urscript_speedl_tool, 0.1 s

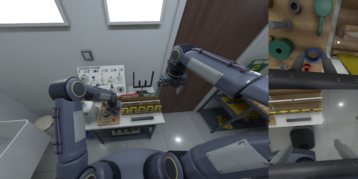R 190 373 347, 0 100 0, 99 0 11, 110. L -170 715 415, 0 100 -1, 99 0 11, 43. Base. Camera 1552, 0 71 70, 100 0 0

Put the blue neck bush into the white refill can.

speedl(in_tool([0.000, 0.000, 0.000, 0.00, 0.00, 0.00]), a=5) # right
rq_move(0) # right
speedl(in_tool([0.003, -0.127, -0.166, 0.00, 0.00, 0.00]), a=5) # left
rq_move(167) # left
set_base([0.000, 0.000, 0.00])
